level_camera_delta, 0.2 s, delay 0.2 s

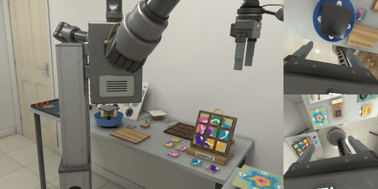R 299 77 697, 0 100 0, -58 0 -81, 110. L -258 404 1497, 0 100 0, 79 0 -61, 110. Base. Camera 1415, 0 24 97, 100 -2 0

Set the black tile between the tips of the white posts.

done
